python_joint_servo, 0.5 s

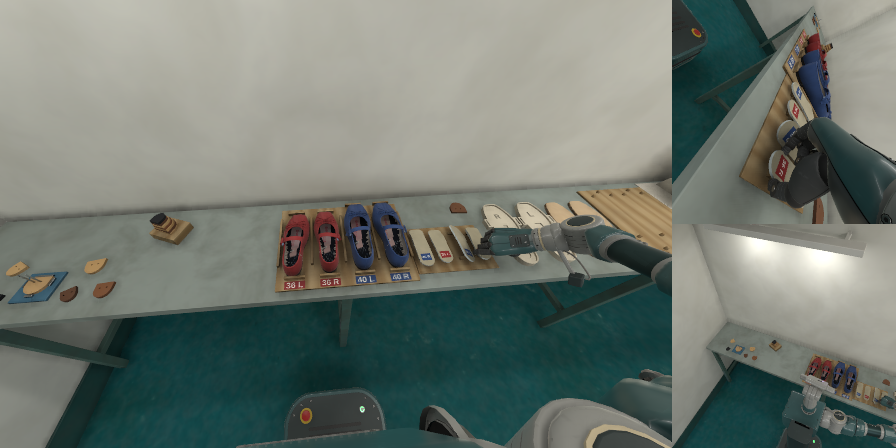R joints 70 80 -103 65 155 -58 -140, 465 -503 25, 41 -1 -91, 9 100 3, 22, tips 15 21 124, 15 72 125, 6 44 68, -9 40 61, -21 40 55. Torso joints 680. Base. Head -5 50. Camera 129 -13 617, 64 -5 -77, -9 -100 0
arm.servo_j([1.223, 1.401, -1.800, 1.135, 2.697, -1.018, -2.440])
arm.gripper.move(0.022)
arm.move_thumb(0.015, 0.021, 0.124)
arm.move_index(0.015, 0.072, 0.125)
arm.move_middle(0.006, 0.044, 0.068)
arm.move_ring(-0.009, 0.040, 0.061)
arm.move_little(-0.021, 0.040, 0.055)
torso.move(0.680)
base.move(0.000, 0.000, 0.000)
head.move(-0.087, 0.873)

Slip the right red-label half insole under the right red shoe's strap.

arm.servo_j([1.256, 1.428, -1.784, 1.169, 2.651, -1.034, -2.391])
arm.gripper.move(0.007)
arm.move_thumb(0.016, 0.035, 0.121)
arm.move_index(0.016, 0.058, 0.122)
arm.move_middle(0.006, 0.045, 0.063)
arm.move_ring(-0.010, 0.042, 0.057)
arm.move_little(-0.021, 0.041, 0.051)
head.move(-0.089, 0.874)
